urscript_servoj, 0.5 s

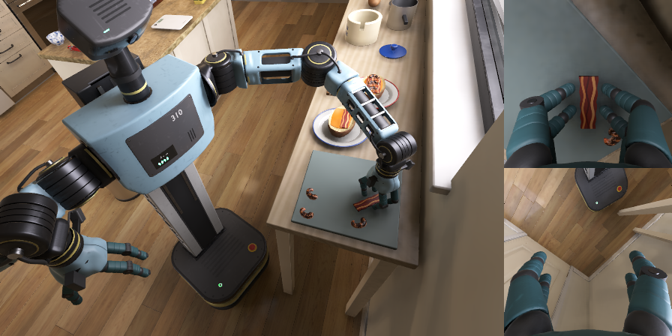R joints 123 90 -88 139 118 -112 -6, 275 -299 268, 0 0 -100, 48 88 0, 112, tips 19 -66 131, 19 66 131, -19 66 131, -19 -66 131. L joints 92 45 -113 69 -80 71 -5, 564 326 29, 0 0 -100, 89 -46 0, 35, tips 19 26 131, 19 -25 131, -19 -25 131, -19 25 131. Torso joints 716. Base. Camera 647 -202 788, -48 40 -78, 75 65 -12
servoj([2.1529, 1.5691, -1.5329, 2.4285, 2.0645, -1.9613, -0.1133]) # right
rq_move(0) # right
set_thumb([0.019, -0.066, 0.131]) # right
set_index([0.019, 0.066, 0.131]) # right
set_middle([-0.019, 0.066, 0.131]) # right
set_ring([-0.019, -0.066, 0.131]) # right
servoj([1.6137, 0.7777, -1.9635, 1.1978, -1.4018, 1.2459, -0.0931]) # left
rq_move(175) # left
set_thumb([0.019, 0.026, 0.131]) # left
set_index([0.019, -0.025, 0.131]) # left
set_middle([-0.019, -0.025, 0.131]) # left
set_ring([-0.019, 0.025, 0.131]) # left
set_torso([0.716])
set_base([0.000, 0.000, 0.0000])

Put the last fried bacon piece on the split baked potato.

servoj([1.6120, 0.7764, -1.9636, 1.1973, -1.4024, 1.2433, -0.0916]) # left
rq_move(200) # left
set_thumb([0.019, 0.020, 0.131]) # left
set_index([0.019, -0.019, 0.131]) # left
set_middle([-0.019, -0.018, 0.131]) # left
set_ring([-0.019, 0.019, 0.131]) # left
set_base([0.000, 0.000, 0.0002])
